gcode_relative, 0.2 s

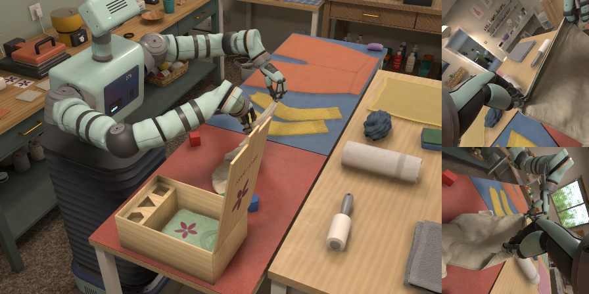R 583 -2 223, 22 14 -97, -12 99 11, 0, tips 12 34 105, 19 40 105, 3 39 106. L 584 200 220, 13 -3 -99, -97 19 -13, 0, tips 12 -33 105, 19 -43 106, 3 -41 104. Base. Camera 1076 -1083 1004, -39 71 -58, 89 46 -3

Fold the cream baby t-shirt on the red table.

T1 G91 G1 X12.6 Y0.8 Z-7.6 A-0.2 B-0.9 C-0.3 S0.4
T2 G91 G1 X12.4 Y0.8 Z-8.4 A-0.1 B-0.1 C1.2 S0.0
